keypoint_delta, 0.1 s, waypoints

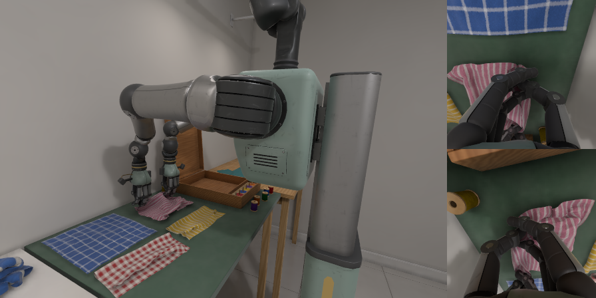R -243 394 1010, 0 100 0, 85 0 -53, 0, tips 0 -1 142, 23 -13 139, 0 12 150, -23 -6 141. L -334 397 880, 3 100 -1, -82 3 57, 0, tips 0 3 140, 23 16 138, 0 -6 148, -23 13 140. Base. Camera 437, 1 16 99, 100 -5 0

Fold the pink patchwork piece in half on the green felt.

R499492500498501502505501497t500524483i500500500m500472487r500495497 L498493501500501501507499495t500480486i500500500m500524487r500503498 B500500500
